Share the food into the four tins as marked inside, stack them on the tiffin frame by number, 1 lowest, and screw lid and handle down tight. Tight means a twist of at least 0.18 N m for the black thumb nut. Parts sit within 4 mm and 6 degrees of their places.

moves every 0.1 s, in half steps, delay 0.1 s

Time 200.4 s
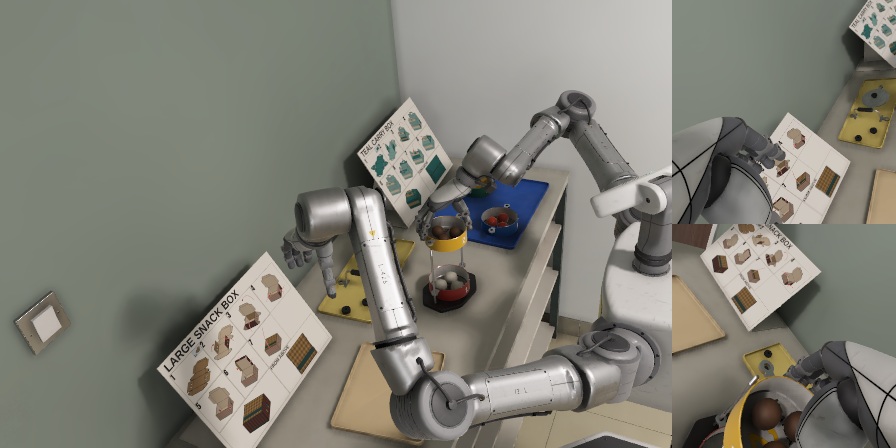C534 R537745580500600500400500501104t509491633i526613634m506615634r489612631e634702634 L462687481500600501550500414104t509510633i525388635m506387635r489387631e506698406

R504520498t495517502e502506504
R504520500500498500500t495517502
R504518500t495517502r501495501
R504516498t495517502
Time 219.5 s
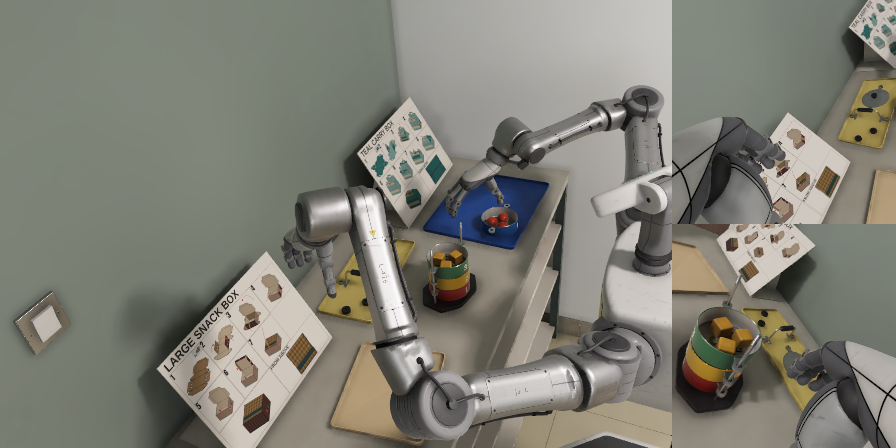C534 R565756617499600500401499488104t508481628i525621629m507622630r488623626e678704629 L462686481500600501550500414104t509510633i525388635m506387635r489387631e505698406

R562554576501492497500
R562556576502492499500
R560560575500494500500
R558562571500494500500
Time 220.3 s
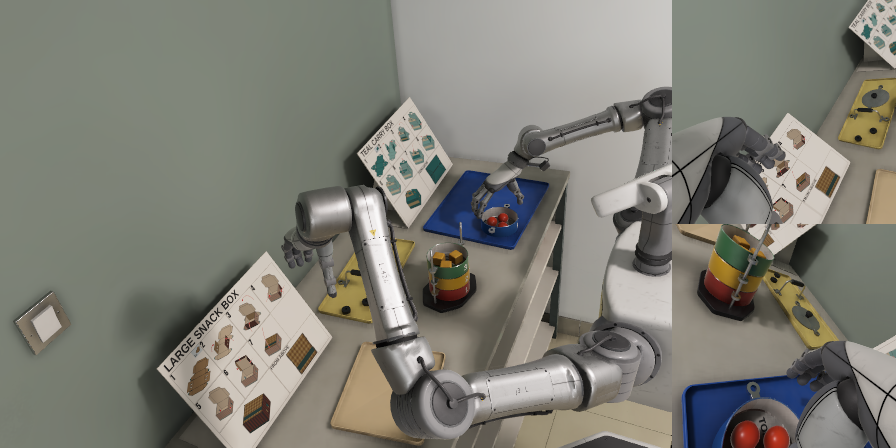C534 R587780646499600500402499479104t508481628i525621629m507622630r488623626e690704624 L462686481500600500550500414104t509510633i525388635m506387635r489387631e505698406

R502500499
hold
hold
hold
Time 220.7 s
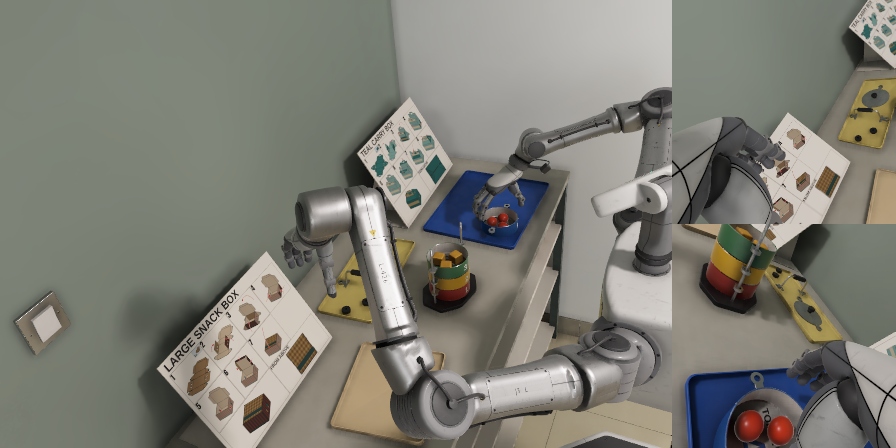C534 R588782646500600500402500479104t508481628i525621629m507622630r488623626e690705624 L462686481500600500550500414104t509510633i525388635m507387635r489387631e505698406

hold
R498498496
hold
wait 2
R503514497500502500500
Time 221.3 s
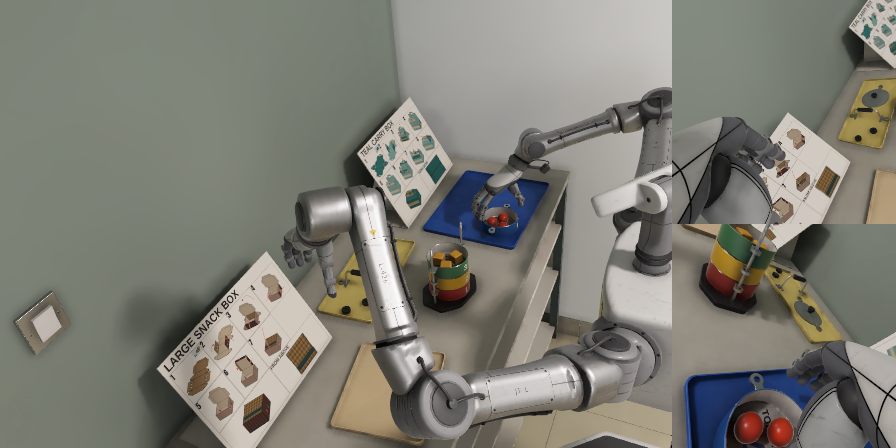C534 R587782646500600500402500479104t508481628i525621629m507622630r488623626e690705624 L462686481500600500550500414104t509510633i525388635m506387635r489387631e505698406

R505528496500506500500
R503534497
R501528497
R502518499
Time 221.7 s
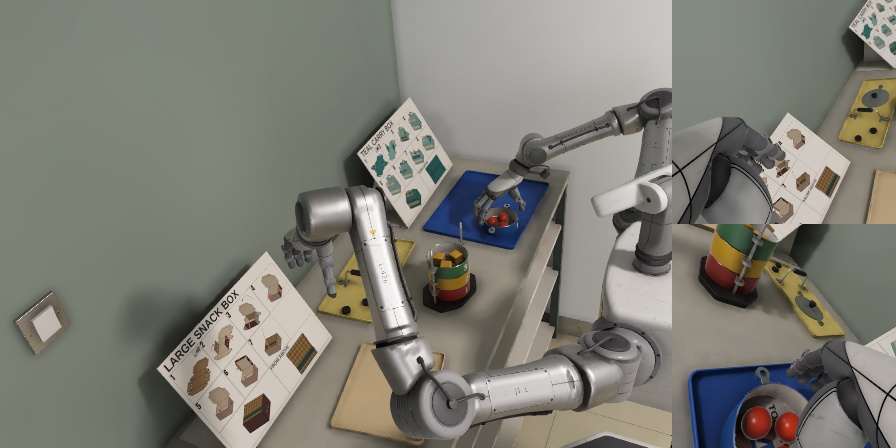C534 R588788646500600500402500481104t508481628i525621629m507622630r488623626e689706625 L462686481500600500550500414104t509510633i525388635m506387635r489387631e505698406

hold
hold
hold
R501498497t500504502i500498501m500497502r500497502
R501500497t501507504i500495503m500493504r500494504
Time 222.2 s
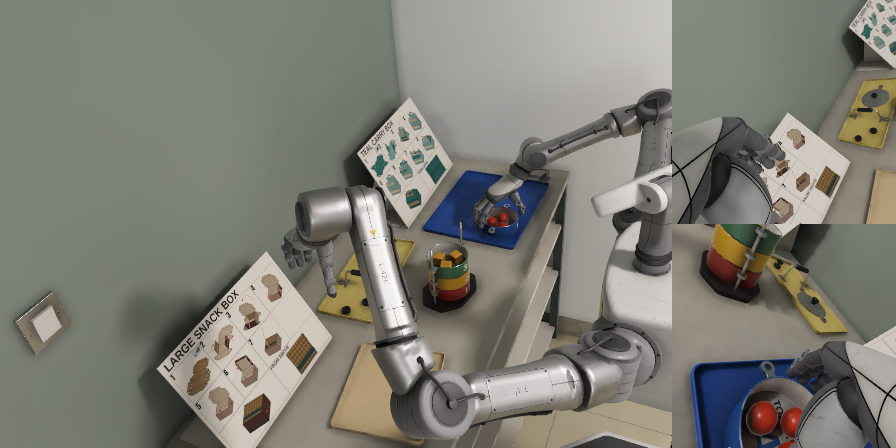C534 R588789646500600500402500481104t508481628i525621629m507622630r488622626e689706625 L462686481500600500550500414104t509510633i525388635m506387635r489387631e505698406

Rt501510505i500491505m500490505r500491505
R499500498t501510504i500490505m500489504r500489504
R500502500t500503502m500499501r500495502
R502502499t500499499i500502499r500497501
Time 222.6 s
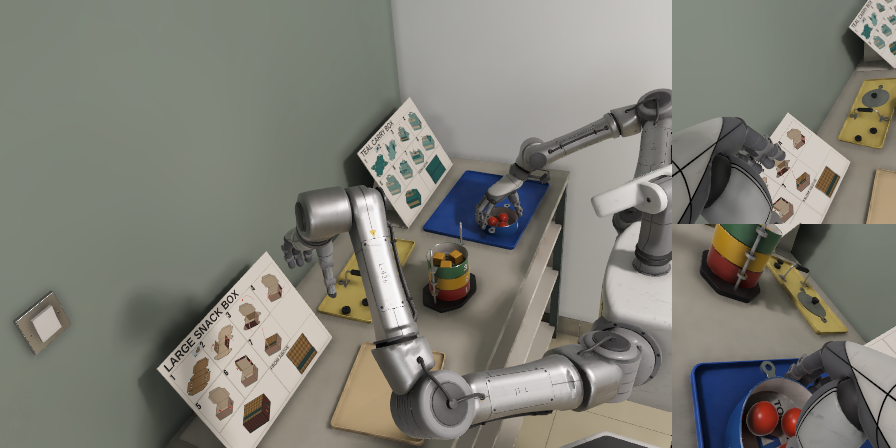C534 R588790646500600500402500481104t509488632i525613634m507614634r488613631e689706625 L462686481500600500550500414104t509510633i525388635m506387635r489387631e505698406

Rt500508501i500499500m500499500r500499500
Rt500518503i500495501m500495500
Rt501524505i499491503m500494501
Rt501523505i499491502m500493501r500497501
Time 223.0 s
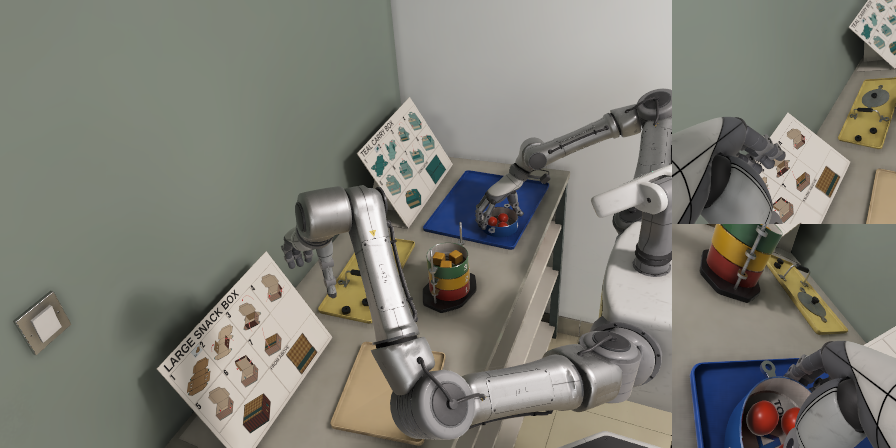C534 R588790646500600500402500481104t508486630i525613634m507615634r488613631e689706626 L462686481500600500550500414104t509510633i525388635m506387635r489387631e505698406

R499498498t500522504r501496501
R501478497t500517502i499490502m500492501r501495501
R500452496t499516502m500491501r501495501
R493422488t499516502
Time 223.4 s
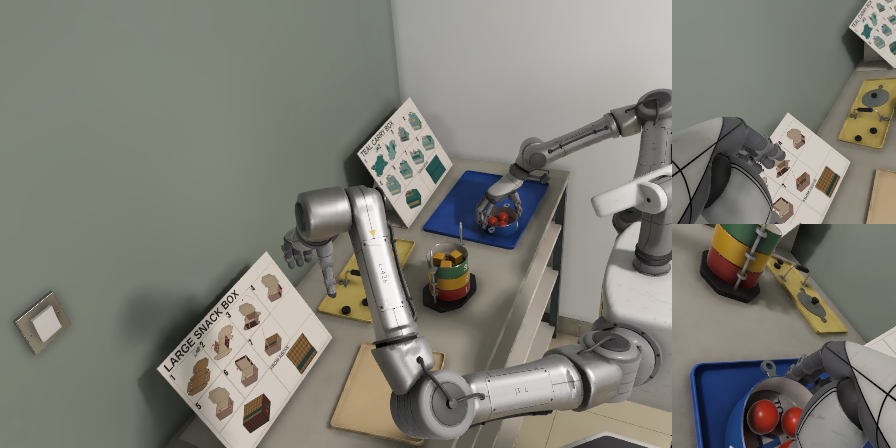C534 R588787646500600500402500481104t509492633i525612634m507615634r488612631e690705625 L462687482500600500550500414104t509510633i525388635m506387635r489387631e505698406

R484404477500502500500t499517503m500493501
R473398461500504500500t499514503i499494502m500495501
R464404450500506500500t499510502i499496502m500496501r500497501
R457410444500506500500t499509501i499497501
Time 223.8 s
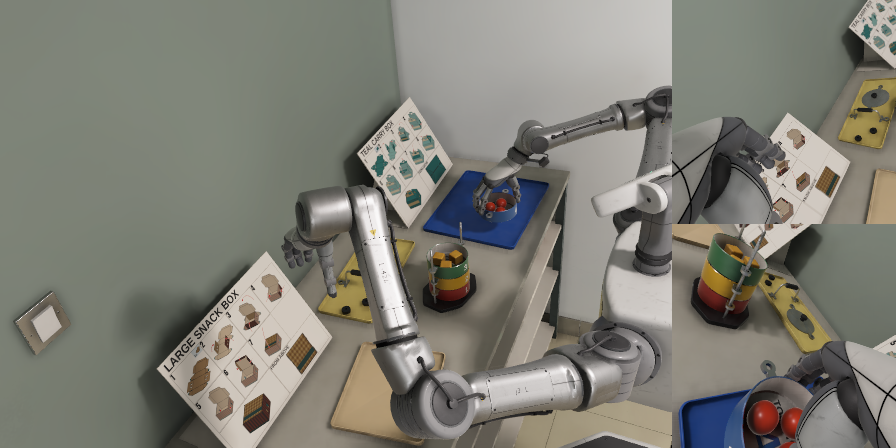C534 R584768640500600500401500483104t509490632i525612634m507614635r488612631e691703623 L462686481500600500550500414104t509510633i525388635m507387635r489387631e505698406

R454414441500504500500t499512502i499495501
R454416437500504500500t499517502i499491502m500493500r501497501
R453418435498506501500t499516502i499490502
R452420433498506501500t499516502m500492500e450492521
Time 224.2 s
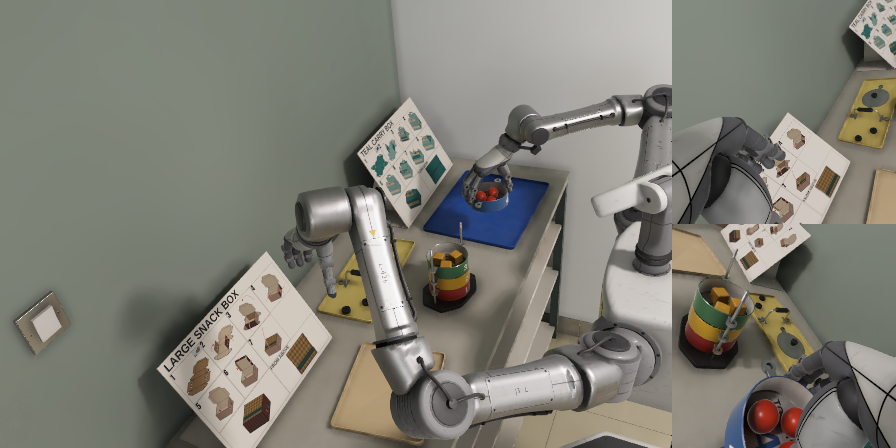C534 R574751628501600500401501487104t509492633i525613634m507615634r488613631e685702626 L462686481500600500550500414104t509510633i525388635m507387635r489387631e505698406

R450424432500506500500t499515502i499490503m500491501e444488521
R446432427501506502500t499515502
R441446421t499516502
R437464416498504501500t499516502i499489503
